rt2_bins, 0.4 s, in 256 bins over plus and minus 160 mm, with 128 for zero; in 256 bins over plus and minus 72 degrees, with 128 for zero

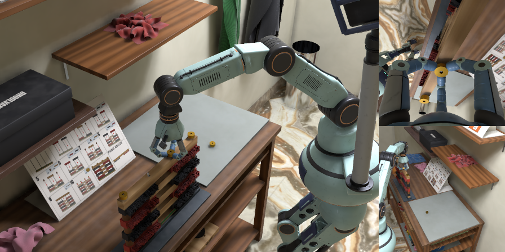R 537 285 282, 1 1 -100, 84 -54 0, 20, tips 0 -19 132, 15 9 132, -16 8 132. Base. Camera 306 1406 1289, 12 -78 -61, -99 -14 -1

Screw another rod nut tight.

0 128 128 128 128 129 43 245 128 128 128 128 128 128 128 128 128 128 128 128
